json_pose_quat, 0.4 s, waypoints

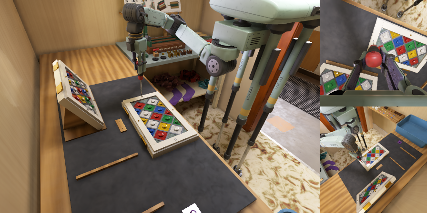R 593 -175 230, -5 -1 -100, -33 94 1, 31. Base. Camera 887 592 622, -38 -69 -61, -89 46 3
{"arm": {"position": [0.593, -0.175, 0.230], "rotation": [0.025, 0.166, -0.986, 0.001], "gripper": 0.031}, "base": [0.000, 0.000, 0.000]}

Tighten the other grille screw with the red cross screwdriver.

{"arm": {"position": [0.587, -0.178, 0.224], "rotation": [0.025, 0.168, -0.985, 0.002], "gripper": 0.022}}
